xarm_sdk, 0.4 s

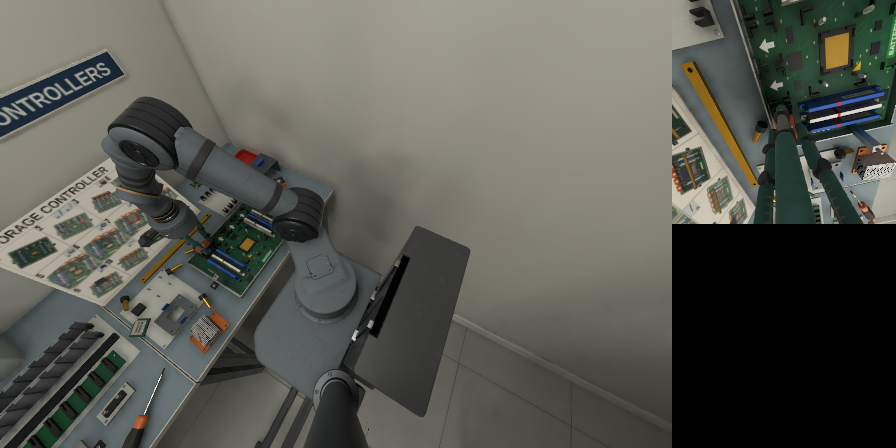R 534 45 47, 0 1 -100, -86 -51 -1, 36. Base. Camera -33 109 753, 25 -44 -86, -87 -49 0
arm.set_servo_cartesian([534.1, 44.8, 47.1, -179.5, 0.6, -59.5])
arm.set_gripper_position(238)
base.move(0.0, 0.0, 0.0)

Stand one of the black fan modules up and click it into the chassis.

arm.set_servo_cartesian([534.1, 44.7, 39.7, -180.3, 0.4, -59.4])
arm.set_gripper_position(184)
